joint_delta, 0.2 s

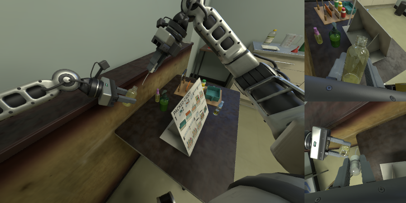R joints 79 43 -46 92 -79 98 -157, 479 -152 365, 9 55 -83, 51 -75 -43, 21. L joints 80 34 -81 98 -69 43 -37, 459 -53 260, 4 -84 -55, -100 -3 -3, 38. Torso joints 395. Base. Head -19 41. Camera 120 -27 526, 71 -25 -66, -33 -95 0

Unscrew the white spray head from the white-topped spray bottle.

R451531495472475454536479 L523440421468408432629462 T503 B500500500
